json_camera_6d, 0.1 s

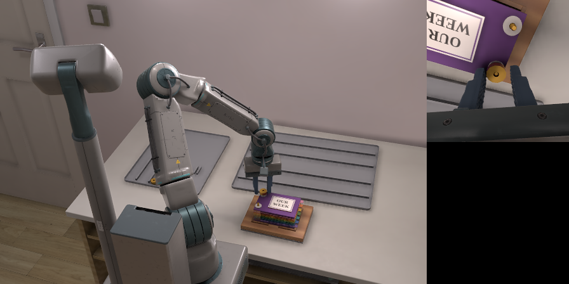R 157 151 1787, 5 80 60, -100 8 -2, 30. Base. Camera 1285, -6 -80 -59
{"arm": {"position": [0.157, 0.151, 1.787], "rotation": [0.066, 0.593, -0.802, -0.996, 0.082, -0.021], "gripper": 0.030}, "base": [0.000, 0.000, 0.000]}

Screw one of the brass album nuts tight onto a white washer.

{"arm": {"position": [0.157, 0.152, 1.786], "rotation": [0.562, 0.469, -0.682, -0.826, 0.369, -0.427], "gripper": 0.030}, "base": [0.000, 0.000, 0.000]}
